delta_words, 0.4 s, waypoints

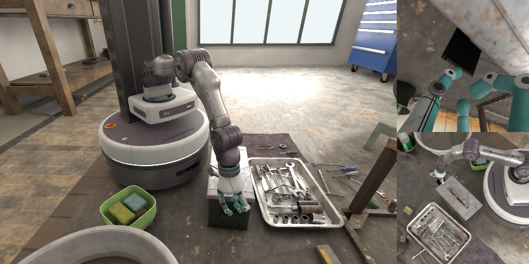R 99 491 408, 12 97 -20, 99 -10 13, 13, tips 0 -9 127, 14 8 91, -14 8 91. Camera 656, 0 48 88, 100 1 0

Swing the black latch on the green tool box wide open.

R left 3 down 21 near 20 tipaway 1 cw 1 open 9t500487504i500500500m500500500
